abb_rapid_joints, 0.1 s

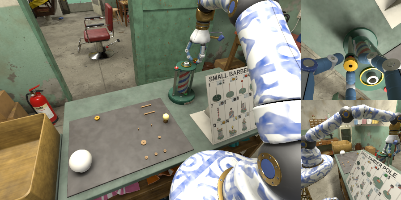R joints 36 55 0 48 -1 78 -130, 557 -364 227, -1 0 -100, -7 100 0, 31, tips 0 -23 146, 20 12 146, -21 11 147. Torso joints 590. Base. Camera 113 249 589, 61 -44 -66, -59 -80 -1
MoveAbsJ [36.3,54.5,0.4,48.4,-0.6,77.7,-129.8], vmax, fine, tool0;
g_MoveTo 30.6;
Set_thumb [0.0,-23.3,146.1];
Set_index [19.8,11.7,146.2];
Set_middle [-20.5,11.5,146.5];
Set_torso [589.7];
Set_base [0.0,0.0,0.0];

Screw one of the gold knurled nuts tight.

MoveAbsJ [38.5,54.4,5.7,49.0,-5.0,77.2,-155.4], vmax, fine, tool0;
g_MoveTo 30.7;
Set_thumb [0.0,-23.4,146.1];
Set_index [19.9,11.7,146.1];
Set_middle [-20.7,11.5,146.5];
Set_base [0.0,-0.1,0.0];
